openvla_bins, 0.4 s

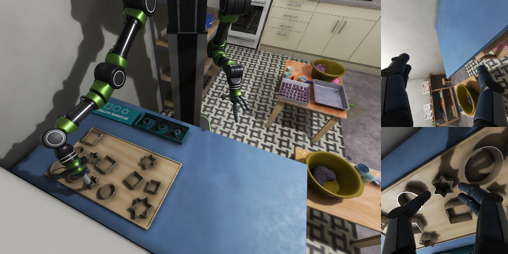R -454 226 783, -1 64 77, -69 -57 46, 53, tips 0 -35 145, 12 34 147, -12 34 147. L 266 -66 931, 16 92 -35, -7 36 93, 126, tips 0 75 145, 12 -74 147, -12 -74 147. Base. Camera 1612, 1 -64 -77

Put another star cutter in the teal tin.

128 139 140 128 128 128 108 128 128 128 128 128 128 128 128 128 128 128 128 128 128 128 255 128 128 128 128 128 128 128 128 128 128 128 128
